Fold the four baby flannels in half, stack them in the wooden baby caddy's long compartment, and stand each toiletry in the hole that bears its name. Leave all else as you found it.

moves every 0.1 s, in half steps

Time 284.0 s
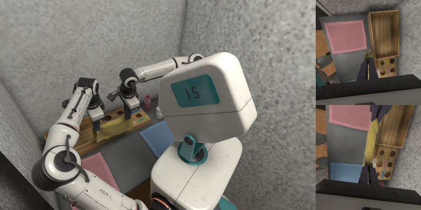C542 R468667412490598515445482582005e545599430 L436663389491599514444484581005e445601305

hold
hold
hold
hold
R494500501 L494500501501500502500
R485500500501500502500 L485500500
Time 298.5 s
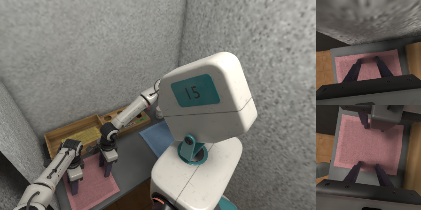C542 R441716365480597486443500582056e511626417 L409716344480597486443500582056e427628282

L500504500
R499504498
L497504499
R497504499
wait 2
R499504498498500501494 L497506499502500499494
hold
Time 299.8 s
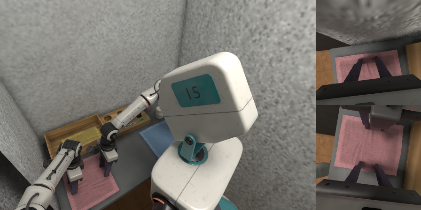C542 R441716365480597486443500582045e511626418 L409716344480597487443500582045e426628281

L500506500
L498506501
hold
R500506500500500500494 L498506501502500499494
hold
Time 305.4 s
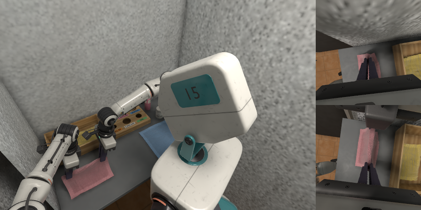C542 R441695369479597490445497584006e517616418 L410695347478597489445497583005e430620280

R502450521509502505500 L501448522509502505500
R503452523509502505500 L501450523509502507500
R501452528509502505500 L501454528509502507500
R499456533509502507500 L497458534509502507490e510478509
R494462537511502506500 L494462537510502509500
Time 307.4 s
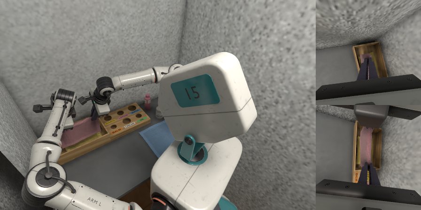C542 R425667410460589521456461581006e524607419 L394667388459589520456462581004e434614301

hold
hold
hold
hold
hold
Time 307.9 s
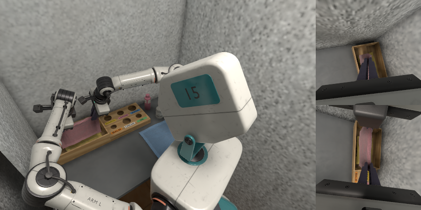C542 R425667410460589521457461581006e524607419 L394667389459589520456461581004e434614301

L500500500
hold
hold
hold
hold
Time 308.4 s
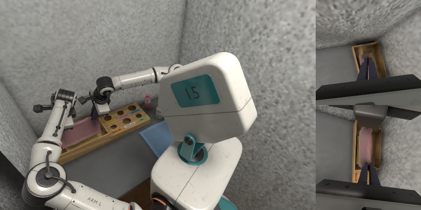C542 R425667410460589521457461581006e524607419 L394667389459589520456461581004e434614301

hold
hold
hold
hold
hold
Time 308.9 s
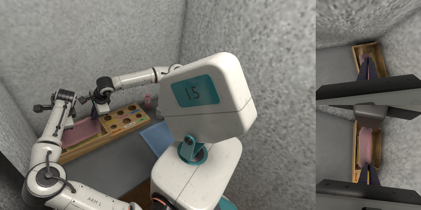C542 R425667410460589521457461581006e524607419 L394667389459589520456461581004e434614301

hold
hold
hold
hold
hold
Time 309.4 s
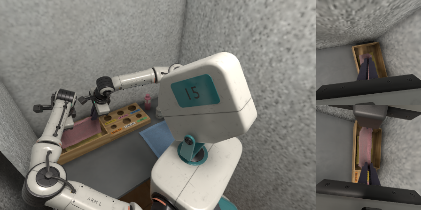C542 R425667410460589521457461581006e524607419 L394667389459589520456461581004e434614301

hold
hold
hold
hold
R498502505 L497500503
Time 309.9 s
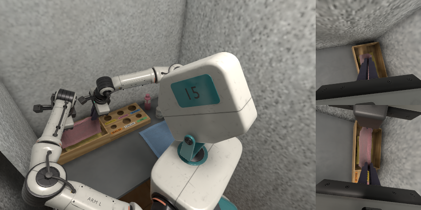C542 R425667410460589521457461581006e524607419 L394667389459589520456461581004e434614301

R495502509501500502500 L494502507
R489504516 L489506516503500501500
R485508522503500501500 L485508522503502503500
R481512528503500503500 L481512528503502503500
R480516530503502503500 L480516530503502503500
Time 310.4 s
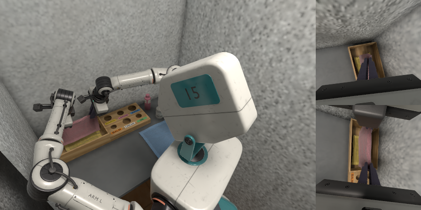C542 R422669415458588523457459581006e523609420 L391669393459588522457460581004e434616305

R482520529503502503500 L480518530506500504500
R481520526503500503500 L481522526506500504500e500510515
R484524522503500503500 L484526522506502504500e498508512
R485530522506502504500 L485528522
R485530522506502504500 L485530522506502504500
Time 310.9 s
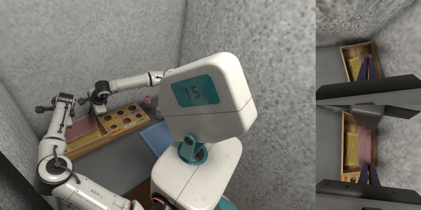C542 R417677423456586527460455579006e520614421 L386677401457586526459455580004e434620310

R485528522506502504500 L484528522507502506500
R481518528507502506500 L481520526508502508500
R480512530509502507500 L479510531509502507500
R479508533509504507500 L478506534511504506500
R480508530509504507500 L478508529509504507500
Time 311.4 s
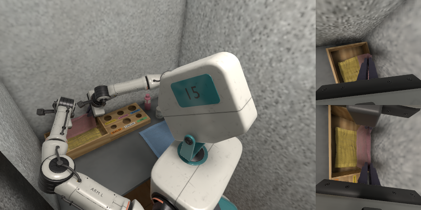C542 R412681430453582533464448577006e518617421 L381681408453582533463448577004e433625314

R486516519 L486518519
R497528508499500498500 L496528506500500500500
R503534497493498494500 L502532495494498496500
R508534488491496493500 L506534489491496493500
R513534484488496492500 L513532484489496494500
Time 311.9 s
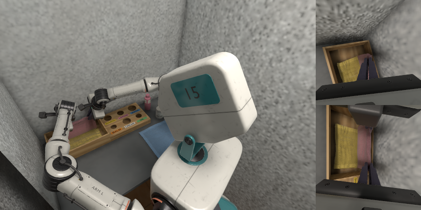C542 R411688431454583531462450578006e516622422 L380688410454583531462450578004e433629317

R515530480488496492500e501506506 L515530478488496492500e502500506
R518526475490496491500 L518528475488496492500e503498501
R519524472491498493500 L517524473489498494500e499500498
R519526474491498493500 L517526473490498491500e498502496
R518526475488496492500 L518526475490496491500
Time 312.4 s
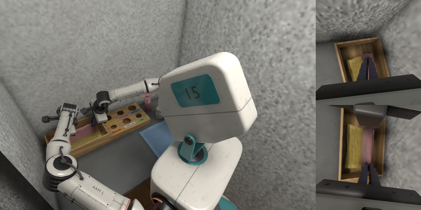C542 R416696424459589520456462581006e517623424 L385696402460589520456462581004e433629317

R518526475488496492500 L518526475488496492500
R516526478490496491500 L518528475488496492500
R518528477490496491500 L518528475488496492500
R516528478488498492500 L516528476488496492500
R515526478489498494500 L515524478488498492500
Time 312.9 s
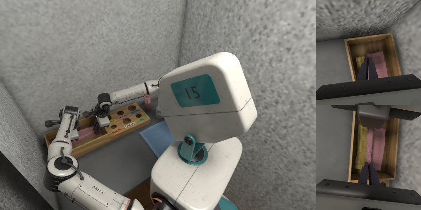C542 R421704417466593508451475584006e517627426 L389704396466594509451474583004e432631318

R512522482493498494500 L512520482491498493500
R510514487496498495500 L510516487494498496500
R505508491496498495500 L505510491497498497500
R503504497
hold
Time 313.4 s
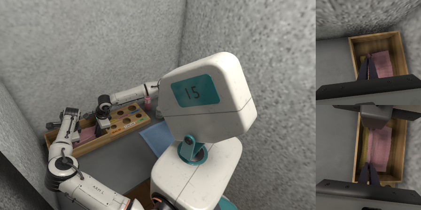C542 R422707415469595504449479584006e516630427 L391707393469595504449479584004e432633318

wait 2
L500500500
hold
R501500502500500500505 L500500500500500500510
L500500500498500501504
R500500500500500500507 L499500498498500501509
hold
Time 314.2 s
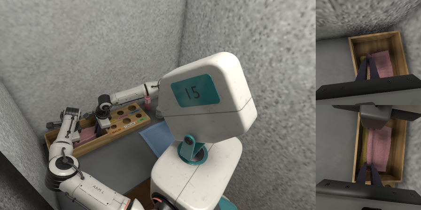C542 R422707415469595504449479584014e516630427 L391707393468595504449480584009e432633319

R501500497500500500506 L500500500500500500511
hold
R502500499500500500507 L502500499500500500510
R501500497 L503498497
R502490495 L504490494
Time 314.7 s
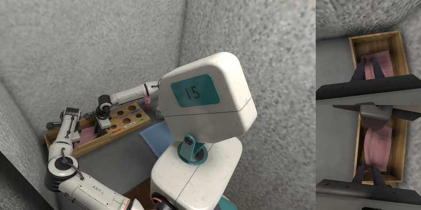C542 R423707414469595504449479584027e516629427 L391707393468595504449480584027e432632318

R505476491 L506476493
R507466491 L507468491
R507464491 L507466491
R507466491 L505466491
R508466492 L506464493e506476493
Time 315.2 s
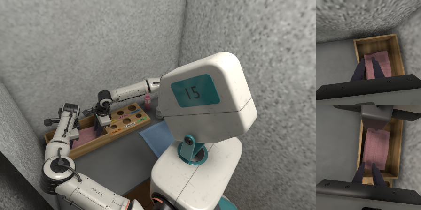C542 R424698412469595504449479584027e518625427 L393699390468595504449479584027e432628315

R508464492499500498504 L508464492499500498504
R508466492 L509466492
R508466492501500497508 L509468492500498496508
R512466493500500496500 L511466491500498496500
R514466492500498496504 L511466491500500496504
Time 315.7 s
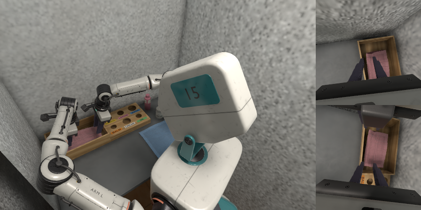C542 R427688410471596504449481584039e520620425 L396688388471596504448481583039e433623313

R516470491499498494500 L516470491499500494500
R520474491500500491505 L518472492500498491506
R523474492500500491500 L523474492500498491500
R527476493499498492506 L525476492499500492505
R530478494498498490500 L527478493498500490500
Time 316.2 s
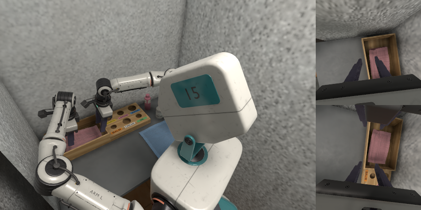C542 R434681407478598503446485583050e521616424 L402681386478598503446485583050e433620310

R529482496500500489505 L527482493498498490505e506486498
R526486495500500491500 L525486493499498492500
R522490495499498492500 L520490496499500492500
R514494498 L513496499499500494500
R506498499499500498500 L506500499
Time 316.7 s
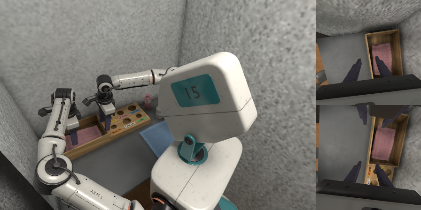C542 R439678407485599503445489583055e522614424 L407678384485599503445489583055e434618310

L504500498
hold
hold
L500500500 B499500499
B499500493
B500500481
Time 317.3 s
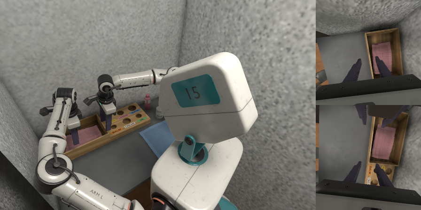C542 R441677408485599503446489584055e523614424 L408677386485599503446489584055e434618311

L501500502 B501500467
L502500504 B500500454
R502500504 L502500504 B500500443
B500500435
B500500430
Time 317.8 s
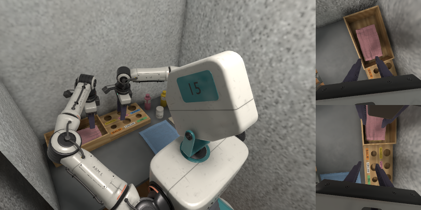C542 R457677426486599506462489592055e542614427 L421677410486599505462490592055e433618332

R502500499 B500500428
B500500428
B500500431
B500500436
B500500444
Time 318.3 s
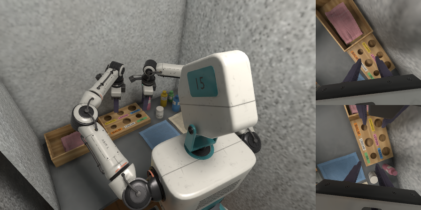C542 R490677448488599509490489599055e569614425 L451678443488599509490490599055e439618363

B500500455
R497500499 B500500467
B500500481
L497500499
R497500499 L497500497
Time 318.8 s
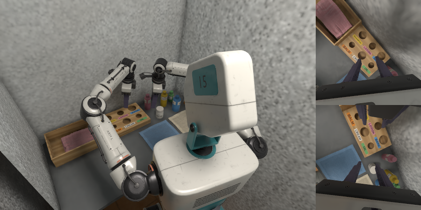C542 R500677452488599510498489599055e580614422 L461678451489599510498490599055e444618374

hold
hold
hold
R504500498499498498500 L505500496499498498500
R508500494498496496500 L509502490498496496500
R517502488499492494500 L517502479499492494500
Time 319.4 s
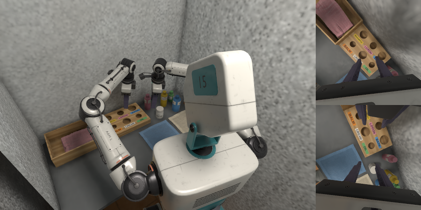C542 R501677451490599510496490599055e579614422 L462678450490599509497490599055e443618373

R524504485499488492500 L526504469499488492500
R530508483498486490500 L533506462498486490500
R532510479500486489500 L537510460500486489500
R534512479500484489500 L538512457499484487500e479496476
R534514479497484488500 L538512457499484487500
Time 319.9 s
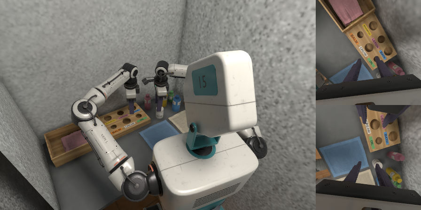C542 R509680446498600509482491598055e584613423 L471680439498600508483491598055e437618368

R534518479497484488500 L539516459497484488500
R532518479499484487500 L537518460498484490500
R531518480500486489500 L537520460498486490500
R530520478498486490500 L537520460500486489500
R530522478499486492500 L537522460500486489500e486500482
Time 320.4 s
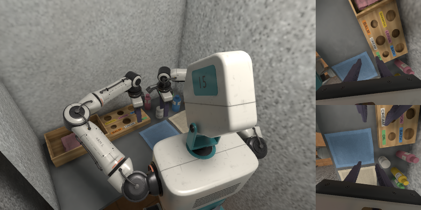C542 R518685441507599507468495594055e587613424 L481685428507599508468495594055e432619363

R530524478500486491500 L537522460499486492500
R530524478500484491500 L538522462499486492500
R528524479499484492500 L536524463499484492500
R526526480499486494500 L536528463500484491500
R526528480501486493500 L536530463501486493500
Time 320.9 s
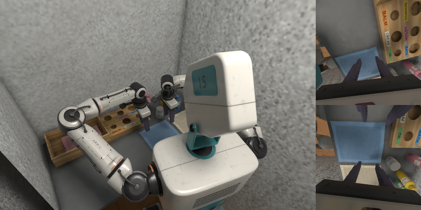C542 R526692435513599509454498589055e591614425 L492692417513599510454497589055e429620359

R524532481501486493500e505500502 L535530465499488494500e496500495
R523534482499488494500e503502503 L534534468499488494500e499500498
R521538482500490496500e504506505 L529538470500490496500e498504501
R520544485500492496500 L526544474500492496500e498510505
R515550489499494498500 L519550483500494496500e500514511
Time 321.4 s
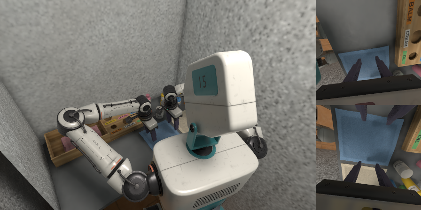C542 R531700430517598512445499583055e593615426 L499700409516598512445499584055e428621359

R509554492 L510554489
R504552494500500500500 L506550493
R503544497 L503544497
R502530499 L502532499
R500518500 L500520500
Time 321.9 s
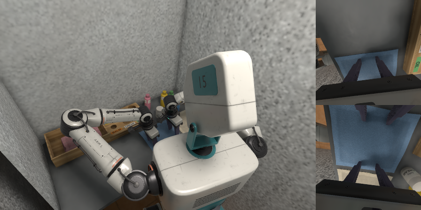C542 R533714429517598512444500583055e591620428 L502714407517598512443500582055e429626363

hold
R500502500
hold
L500500500
hold
R500500500
R500502500 L500502500
R500504500
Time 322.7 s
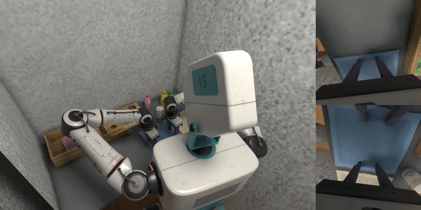C542 R533716428517598512444500583055e591621428 L502716407517598512444500583055e429626363

L500502500
L500502500
R501502502
R501504502 L502502499
hold
L500502500
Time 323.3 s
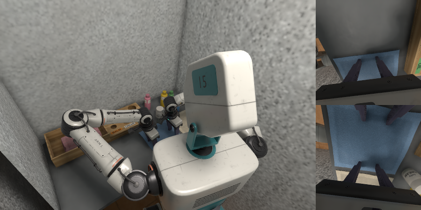C542 R533716429517598512444500583055e591621429 L502716407517598512443500582055e429626363

R501504502500500500496 L501504502500500500496
hold
hold
R503504501500500500497
L500504500500500500497
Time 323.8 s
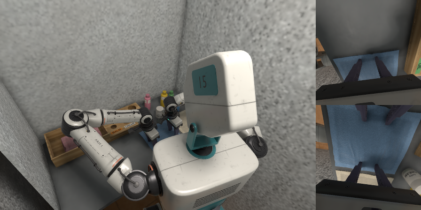C542 R533716429517598511444500583048e591621429 L502716407517598512443500582051e429626364

hold
R501504502501500497496 L500504500500500500497
hold
R501504502500500500500 L500502500500500500497
hold
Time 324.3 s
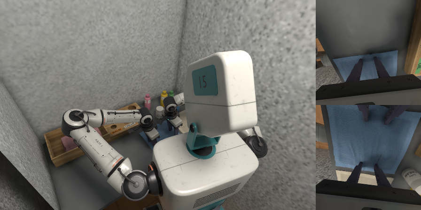C542 R533716429517598512444500583045e591622429 L502716407517598512443500582043e429626364

R501504502500500500494 L500504500500500500496
hold
R502504499500500500494 L500504500500500500494
hold
R502504499500500500494 L500504500497500499494
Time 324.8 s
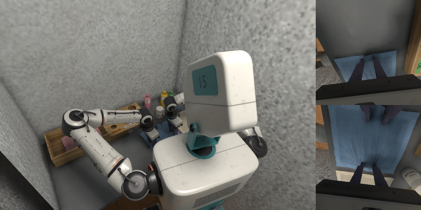C542 R533716429517598512444500583033e591622429 L502716407517598513443499582034e429626364

hold
R501506502499500498494 L500504500500500500494
hold
R501504502502500499494 L500504500500500500494
hold
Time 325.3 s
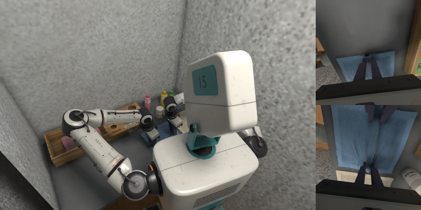C542 R533716429517598512444500583017e591622429 L502716407517598512443500582017e429626364

R502506499500500500494 L500504500500500500494
hold
R500504500500500500496 L500506500498502501495
hold
R500506500499500498495 L500504500500500500495
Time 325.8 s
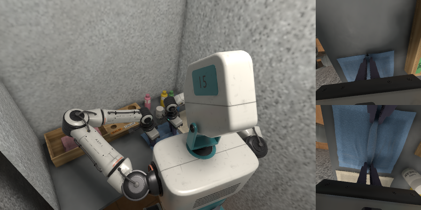C542 R533716429517598512444500583010e591621429 L502716407517598512444500583010e429626364

R500504500499500498495 L500504500500500500495
hold
hold
R501506502
R501506502500500500490
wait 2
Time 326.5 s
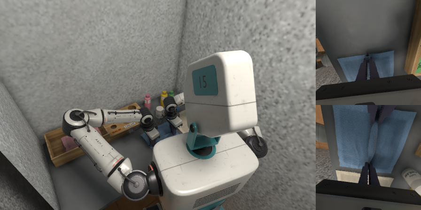C542 R533716429517598512444500583004e591622429 L502716407517598512444500583008e429626364

L498506501
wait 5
L498504501
hold
hold
R503498501 L500498500
R502490499 L497490499500498500500
R500476500 L497476499
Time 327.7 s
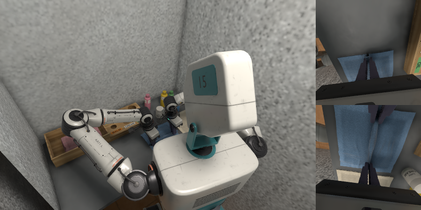C542 R534715428517598512444500583004e591621428 L502715407517598512443500582008e429626363

R500462500500500500500 L497462499499500498500
R501452502 L498452501
R499446503 L499446503
R497444503 L494444502499500503500
R497444503499502503500 L493444505e505472487
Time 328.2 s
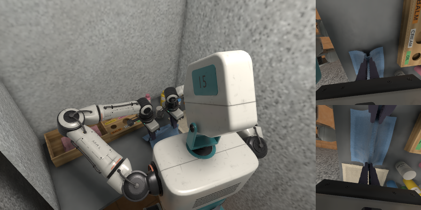C542 R533700429517598512444500583004e594616426 L501700408517598512443500582008e428622360

R497444503 L492444508501502502500
R494444507501504502500 L491446510500504504500
R491448508502504504500 L488448512500506504500
R491450508502506504500e505476487 L487448514501506506500
R491450510502508506500e504476485 L484448518501506506500
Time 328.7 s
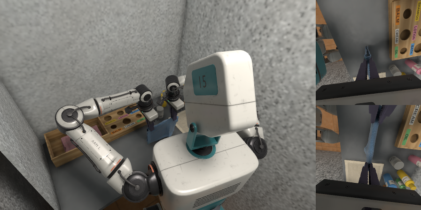C542 R531685431513598512447497585004e596610423 L499685411514598512447497585008e430616357

R490450511502508506500 L482452519501508506500
R485454515501508506500 L477456523503508507500
R481458517501510506500 L473460527503510507500e511484500
R477462517503512507500 L470462531501510508500
R475466517503512507500 L469466533501512508500
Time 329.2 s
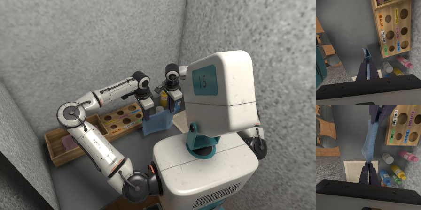C542 R526673435508599512456492589004e596606421 L492673418509599512455493589008e432612357

R476470519503512507500 L469468533503512507500
R474472520503514507500 L467472534503512507500
R471474519505514507500 L466474537504514509500
R469476520505514507500 L464478537504514509500
R468478521503514507500 L462480538503514507500e510494509
